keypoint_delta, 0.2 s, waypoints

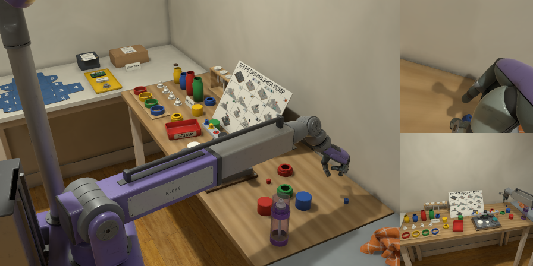R 429 925 1282, 0 100 1, 100 0 -4, 10, tips 16 27 122, 15 68 123, 6 36 87, -9 31 78, -19 32 71. Base. Camera 1856, -2 50 87, 100 5 0

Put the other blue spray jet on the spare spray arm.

R526524459502500503500500492t500500500i500501500m500500500r500500499l501500500
